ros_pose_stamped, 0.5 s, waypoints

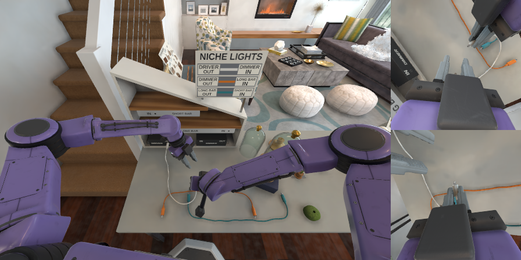R 375 40 64, 32 30 -90, 13 -95 -28, 12. L 452 74 115, -14 -40 -91, -83 54 -11, 31. Base. Camera 129 11 675, 68 9 -73, 14 -99 0
right_pose: {position: {x: 0.3754, y: 0.0400, z: 0.0637}, orientation: {x: -0.973, y: -0.041, z: -0.172, w: 0.149}}
right_gripper: {position: 0.0125}
left_pose: {position: {x: 0.4516, y: 0.0741, z: 0.1153}, orientation: {x: 0.456, y: -0.864, z: 0.146, w: 0.157}}
left_gripper: {position: 0.0315}
base: {forward: 0.0000, left: 0.0000, turn_left: 0.000}

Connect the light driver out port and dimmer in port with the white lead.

right_pose: {position: {x: 0.5442, y: 0.0415, z: 0.0527}, orientation: {x: -0.979, y: -0.051, z: -0.179, w: 0.086}}
right_gripper: {position: 0.0000}
left_pose: {position: {x: 0.3806, y: 0.2017, z: 0.1538}, orientation: {x: 0.398, y: -0.900, z: 0.074, w: 0.160}}
